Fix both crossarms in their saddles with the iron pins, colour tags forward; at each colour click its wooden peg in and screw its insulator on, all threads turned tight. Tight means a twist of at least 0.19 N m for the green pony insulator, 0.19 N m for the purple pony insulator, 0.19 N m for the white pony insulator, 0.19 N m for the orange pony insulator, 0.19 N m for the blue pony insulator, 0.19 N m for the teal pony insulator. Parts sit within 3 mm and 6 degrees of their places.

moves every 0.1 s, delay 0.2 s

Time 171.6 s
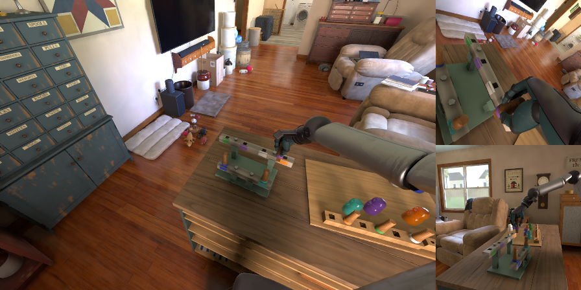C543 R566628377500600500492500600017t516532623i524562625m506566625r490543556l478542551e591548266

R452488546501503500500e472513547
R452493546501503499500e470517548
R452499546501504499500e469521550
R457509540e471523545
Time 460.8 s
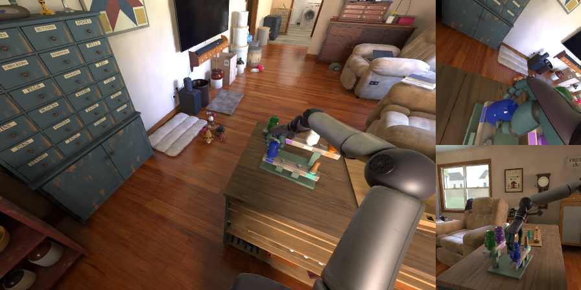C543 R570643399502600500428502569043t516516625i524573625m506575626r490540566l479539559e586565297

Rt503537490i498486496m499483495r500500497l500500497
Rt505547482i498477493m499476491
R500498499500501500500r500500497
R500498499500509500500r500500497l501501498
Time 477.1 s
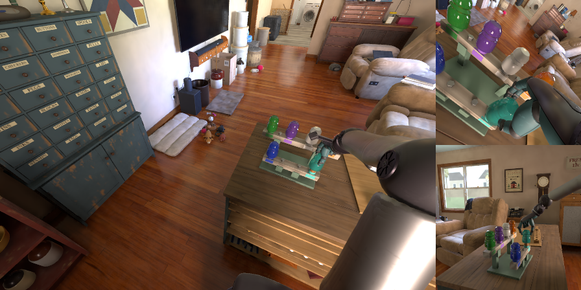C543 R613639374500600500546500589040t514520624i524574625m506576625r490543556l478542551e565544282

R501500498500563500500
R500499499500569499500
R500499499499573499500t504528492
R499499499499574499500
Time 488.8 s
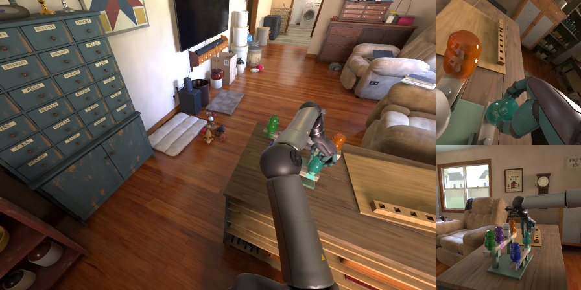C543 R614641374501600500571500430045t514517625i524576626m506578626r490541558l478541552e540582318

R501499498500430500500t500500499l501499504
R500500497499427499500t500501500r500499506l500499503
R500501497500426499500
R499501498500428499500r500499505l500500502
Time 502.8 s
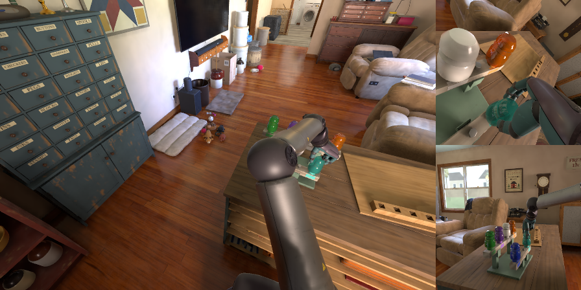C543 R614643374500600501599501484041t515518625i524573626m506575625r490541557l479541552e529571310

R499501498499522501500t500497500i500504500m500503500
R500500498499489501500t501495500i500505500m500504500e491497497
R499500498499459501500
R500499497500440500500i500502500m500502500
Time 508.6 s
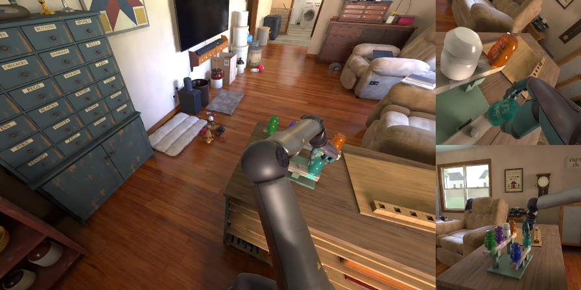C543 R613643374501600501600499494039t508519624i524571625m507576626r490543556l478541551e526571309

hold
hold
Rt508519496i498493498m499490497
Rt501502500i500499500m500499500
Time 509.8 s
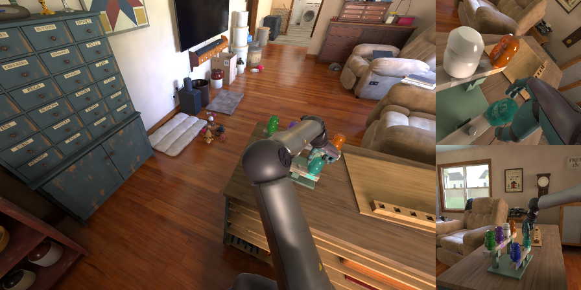C543 R614643374501600501600499501068t514505624i523588625m507588625r490542560l478540555e526569308

Ri500499500r500500502
R500499499r500500502
R500493499t500492500i500508500m500508500l501500502
R500479499
R502462497500499501500t500494500r500499501
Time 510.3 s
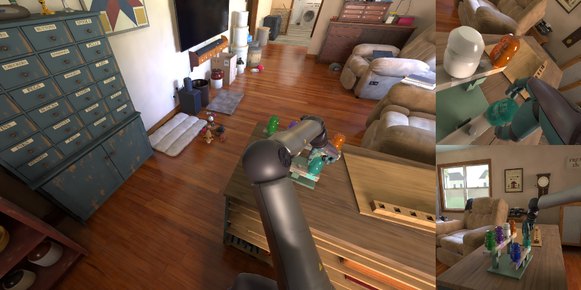C543 R614643374501600501600499501065t515507624i524587625m506587625r490541565l478539557e526569308

R506448494500497501500l500500501
R514445487500492501500
R525453477500486501500
R533465469500481501500
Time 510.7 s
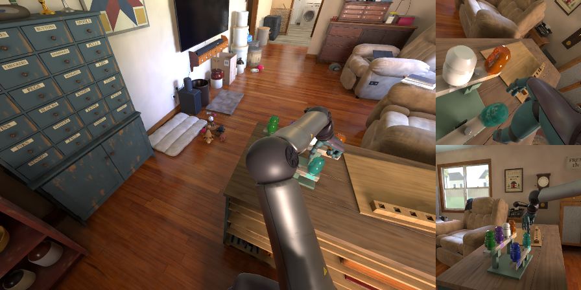C543 R615631373500600501600500503080t515499624i524594625m506595625r490540566l479539559e528565305

R539477465500478500500
R540484464500477500500
R540488464500477500500
R537489466500478500500
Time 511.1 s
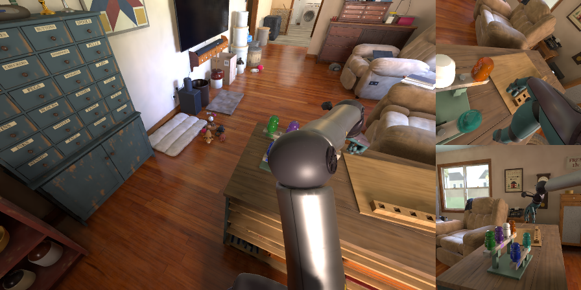C543 R625620364499600500597501524080t515499624i524595625m506595625r490540566l479539559e535553296

R532491470500481500500
R524493477500485499500
R514495486
hold
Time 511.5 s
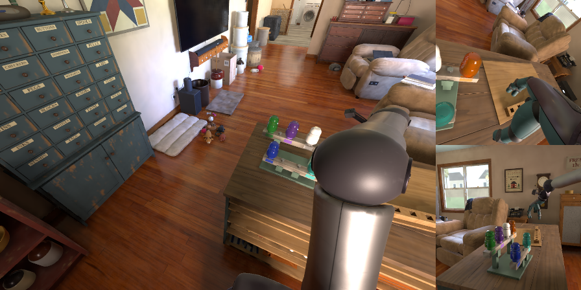C543 R636617354499600500589501546080t515499624i524595625m506595625r490540566l479539559e546544285

hold
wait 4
R500501499
hold
hold
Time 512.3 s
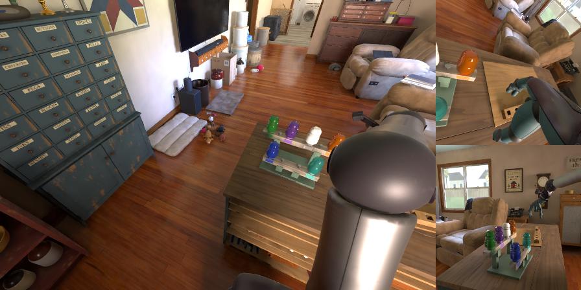C543 R639616352500600500586500551080t515499624i524595625m506595625r490540566l479539559e549542281

hold
hold
hold
hold
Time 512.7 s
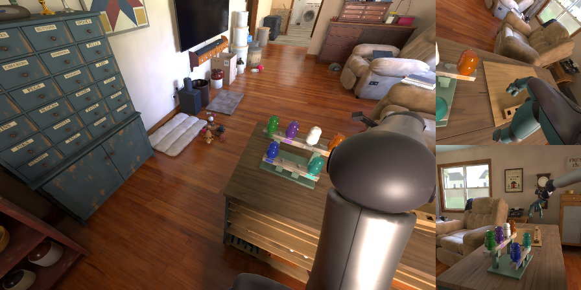C543 R639617352500600500586500551080t515499624i524595625m506595625r490540566l479539559e549542282

hold
hold
hold
hold
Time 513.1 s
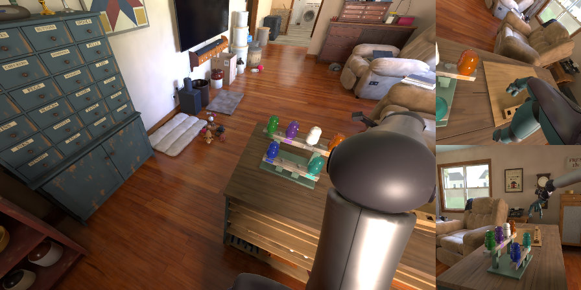C543 R639617352500600500586500551080t515499624i524595625m506595625r490540566l479539559e550542282

hold
hold
hold
hold
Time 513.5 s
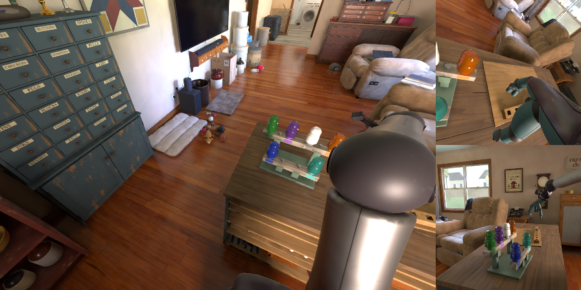C543 R639617352500600500586500551080t515499624i524595625m506595625r490540566l479539559e550542282

done
